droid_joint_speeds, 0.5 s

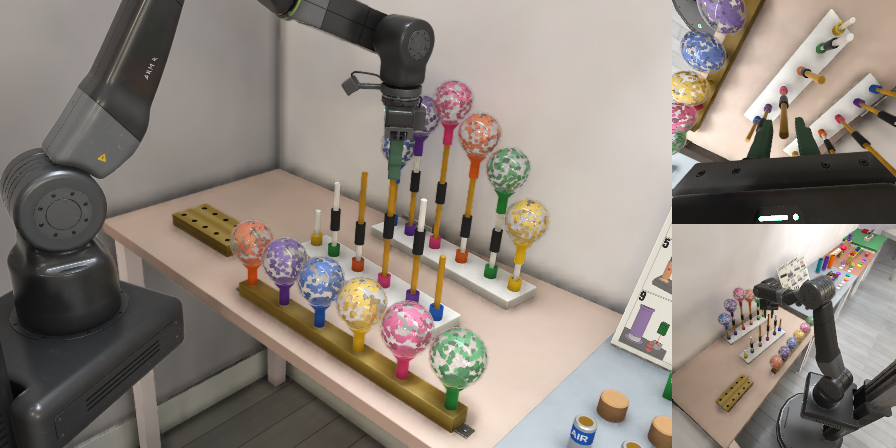R joints 32 40 71 0 70 38, 500 -350 265, 0 0 -100, 94 34 0, 30. Torso joints 458. Base. Camera -518 -669 661, 83 35 -43, 41 -91 4

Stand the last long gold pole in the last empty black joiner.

[0.02, -0.15, 0.10, 0.00, 0.06, -0.11, 0.73, 0.000, 0.000, 0.000, 0.000]
